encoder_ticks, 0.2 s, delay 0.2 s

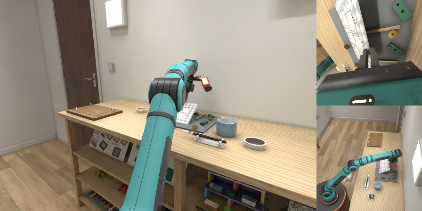R joints -35 39 47 6 112 110, 772 529 941, -32 -10 -94, 90 27 -34, 9. Base. Camera -1 -245 1180, 58 78 -23, 80 -60 -2
1648,2492,2581,2120,3328,3295,9,0,0,2048

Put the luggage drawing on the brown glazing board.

1645,2465,2604,2116,3311,3297,0,0,0,2048
